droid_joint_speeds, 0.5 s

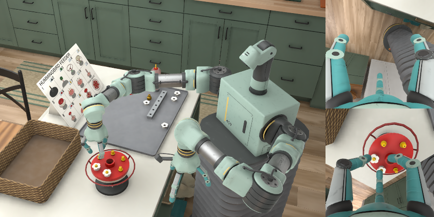R joints 86 34 -76 71 -142 124 24, 606 -259 197, 1 -2 -100, -86 51 -2, 44, tips 0 -31 146, 26 15 146, -26 15 146. L joints 109 36 -86 111 -112 121 -54, 430 144 324, 0 0 -100, 0 -100 0, 142, tips 0 82 147, 71 -41 147, -71 -41 147. Torso joints 387. Base. Camera 921 884 1362, -37 -68 -63, -88 47 1

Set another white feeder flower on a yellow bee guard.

[-0.24, 0.68, 0.13, 0.72, 0.09, -0.07, 0.22, 0.68, 0.000, 0.000, 0.000, 0.000, 0.000, 0.000, 0.000, 0.000, 0.000, 0.00, 0.00, 0.00, -0.01, 0.00, 0.00, -0.01, 0.00, 0.000, 0.000, 0.000, 0.000, 0.000, 0.000, 0.000, 0.000, 0.000, 0.000, 0.000, 0.000, 0.000]
